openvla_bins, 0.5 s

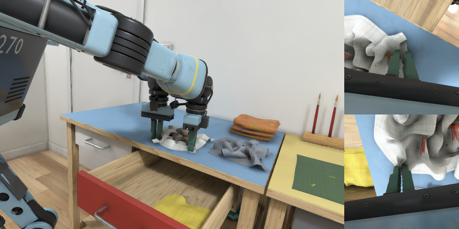R 66 111 703, -9 97 23, 34 -19 92, 6. L -59 83 770, -8 97 23, -94 -15 32, 10. Base. Camera 1058, 9 -97 -23

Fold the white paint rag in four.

128 128 126 128 128 129 14 127 128 129 129 128 128 11 128 128 128
